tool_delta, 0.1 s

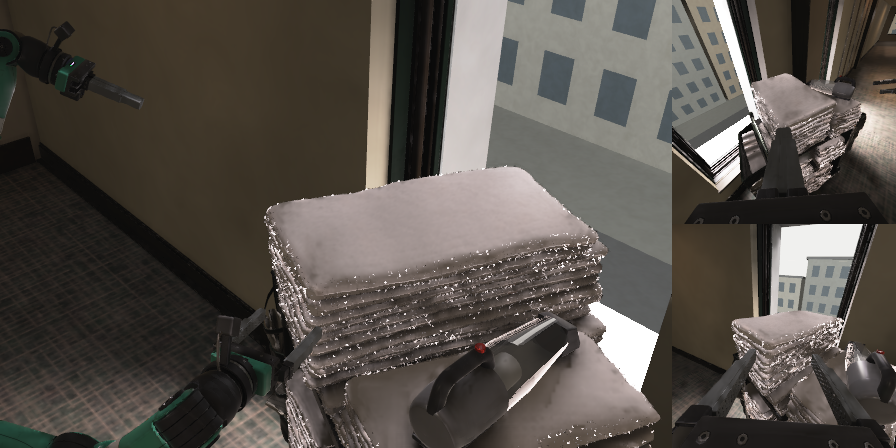R -67 724 819, 41 18 89, 91 1 -42, 80. L -369 594 1295, 92 39 -11, -11 -2 -99, 0. Base. Camera 2256, 0 56 83, 100 0 0

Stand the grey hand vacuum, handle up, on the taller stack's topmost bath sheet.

R502500498500499498500 L502502498501498502501
